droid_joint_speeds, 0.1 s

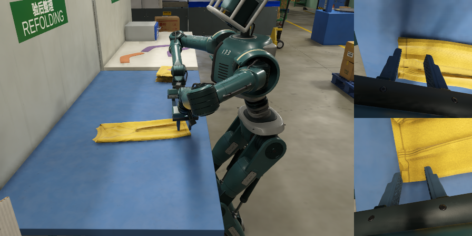R joints 93 49 -115 135 -106 50 -9, 297 -91 849, 1 38 -93, 99 10 5, 40. L joints 91 44 -113 133 -106 49 1, 295 61 848, -1 -40 -92, 100 -2 0, 41. Torso joints 360. Base. Camera 451 1260 1477, -9 -90 -43, -99 11 -1

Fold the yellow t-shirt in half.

[-0.15, -0.07, 0.04, -0.08, -0.08, -0.07, 0.33, 0.63, -0.09, -0.17, 0.03, -0.07, -0.13, 0.01, 0.16, 0.63, 0.000, 0.000, 0.000, 0.00]
